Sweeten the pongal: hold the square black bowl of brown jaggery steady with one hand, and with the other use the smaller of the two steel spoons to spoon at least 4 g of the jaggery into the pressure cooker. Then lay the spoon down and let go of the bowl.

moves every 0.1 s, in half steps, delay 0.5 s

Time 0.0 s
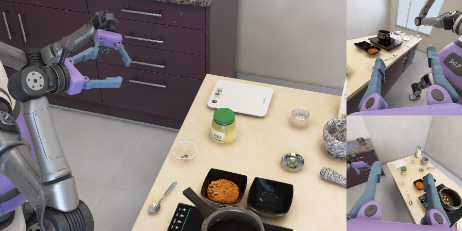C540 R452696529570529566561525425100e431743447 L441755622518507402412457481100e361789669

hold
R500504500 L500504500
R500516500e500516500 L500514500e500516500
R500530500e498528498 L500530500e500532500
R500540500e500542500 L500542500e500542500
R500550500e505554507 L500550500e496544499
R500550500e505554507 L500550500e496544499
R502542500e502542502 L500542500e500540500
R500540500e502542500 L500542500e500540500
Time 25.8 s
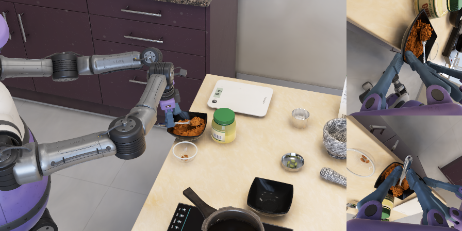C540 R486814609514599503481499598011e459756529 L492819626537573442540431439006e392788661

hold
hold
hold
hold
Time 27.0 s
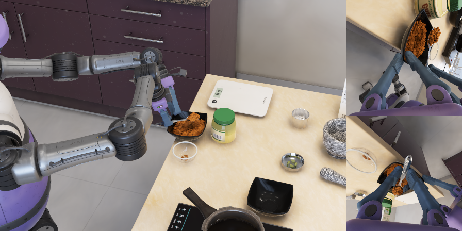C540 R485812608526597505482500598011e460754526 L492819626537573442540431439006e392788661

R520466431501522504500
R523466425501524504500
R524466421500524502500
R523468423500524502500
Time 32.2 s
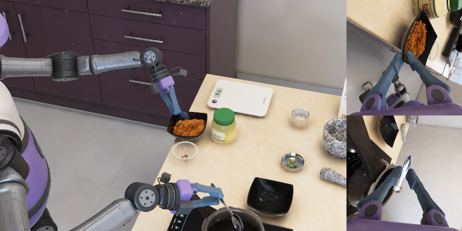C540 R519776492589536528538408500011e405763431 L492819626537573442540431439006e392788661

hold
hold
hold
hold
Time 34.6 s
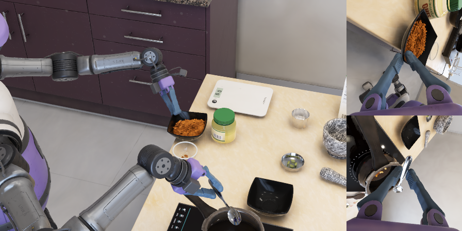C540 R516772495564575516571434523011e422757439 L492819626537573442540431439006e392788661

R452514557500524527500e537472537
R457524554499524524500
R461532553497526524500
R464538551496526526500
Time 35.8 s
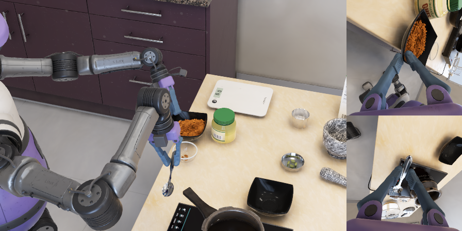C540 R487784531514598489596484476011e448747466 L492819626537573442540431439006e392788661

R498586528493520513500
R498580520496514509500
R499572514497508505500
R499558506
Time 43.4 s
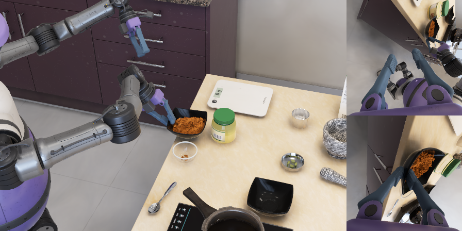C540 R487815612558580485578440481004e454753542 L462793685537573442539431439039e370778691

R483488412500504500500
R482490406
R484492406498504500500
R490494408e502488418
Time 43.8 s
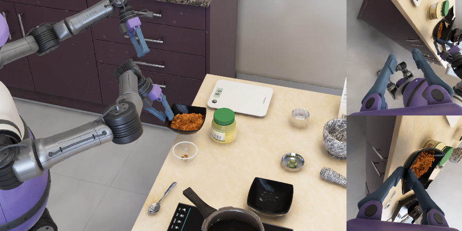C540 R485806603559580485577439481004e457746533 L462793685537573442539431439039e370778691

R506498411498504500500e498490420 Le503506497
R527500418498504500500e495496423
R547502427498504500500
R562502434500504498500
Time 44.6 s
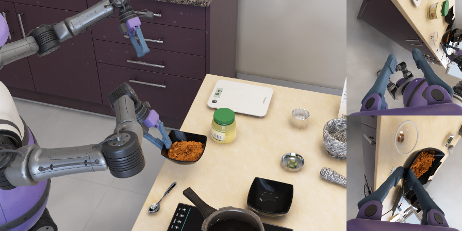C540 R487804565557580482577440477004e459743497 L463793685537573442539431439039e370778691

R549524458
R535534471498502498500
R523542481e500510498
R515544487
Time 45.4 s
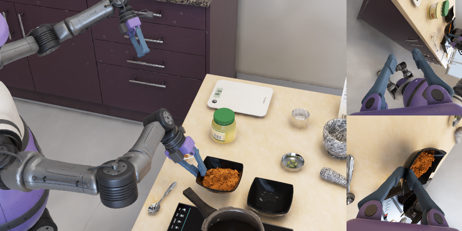C540 R512814544557580480576440474004e456749482 L463793685537573442539431439039e370778691

R500504502
hold
hold
R500500500500500500532
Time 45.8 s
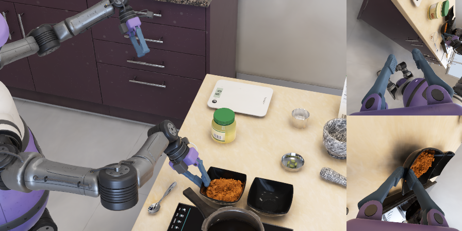C540 R513821542557580480576440474004e456752482 L463793685537573442539431439039e370778691

hold
hold
hold
hold
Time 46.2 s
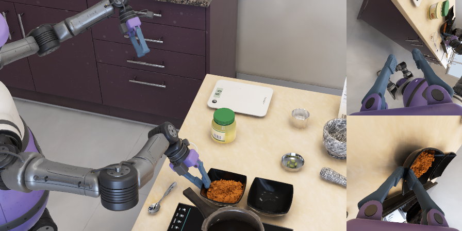C540 R513822543557580480575440474004e456753482 L463793685537573442539431439039e370778691

hold
hold
hold
R498500500
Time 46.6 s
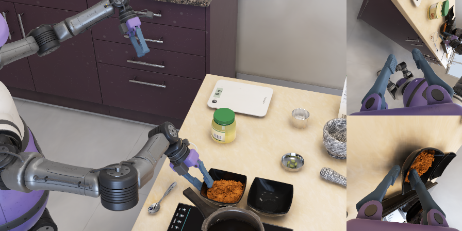C540 R514822543557580480575440474038e456753482 L462793685537573442539431439039e370778691

R496496501
R493488503
R485478505
R474468506
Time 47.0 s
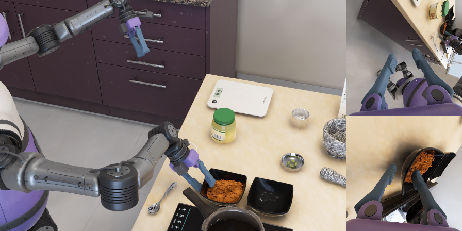C540 R513822543557580480575440474038e456753482 L462793685537573442539431439039e370778691

R464454506
R454444506
R444438502
R437436498
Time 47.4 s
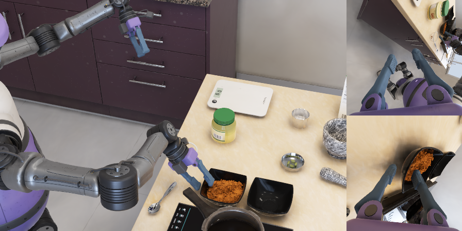C540 R512819543557580480575440474038e456752481 L462793685537573442539431439039e370778691

R439440497
R448448496e490474490
R464462498e493476496
R478476499
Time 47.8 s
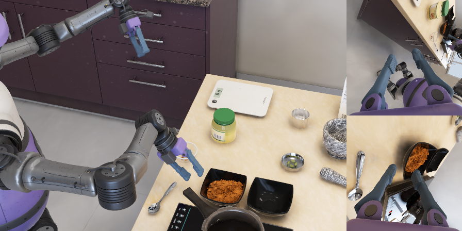C540 R501807544557580480575439474038e454747478 L462793685537573442539431439039e370778691

R490490500 L500500500
hold
hold
hold
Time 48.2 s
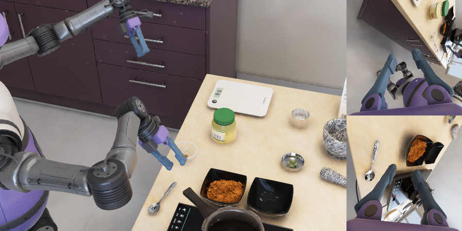C540 R490796544557580480575439474038e452742475 L462793685537573442539431439039e370778691

hold
hold
hold
hold
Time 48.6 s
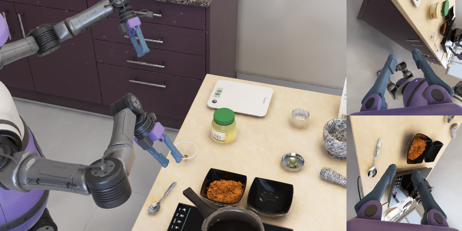C540 R489795544557580480575440474038e452741475 L462793685537573442539431439039e370778691

hold
hold
hold
hold
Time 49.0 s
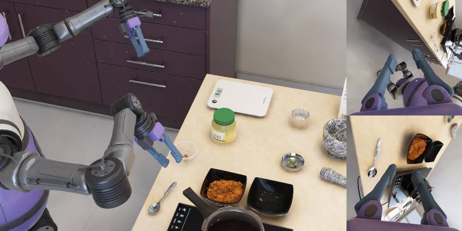C540 R489795544557580480575440474038e452741475 L462793685537573442539431439039e370778691

hold
hold
hold
hold
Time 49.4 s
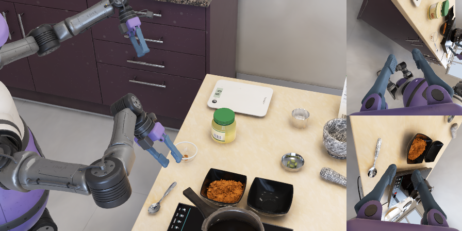C540 R489795544557580480575440474038e452741475 L462793685537573442539431439039e370778691

hold
hold
hold
hold
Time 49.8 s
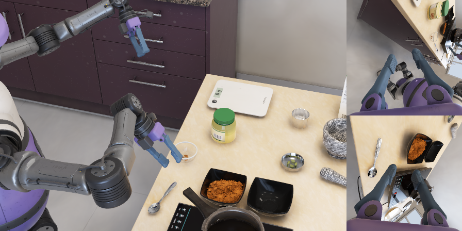C540 R489795544557580480575440474038e452741475 L462793685537573442539431439039e370778691

done
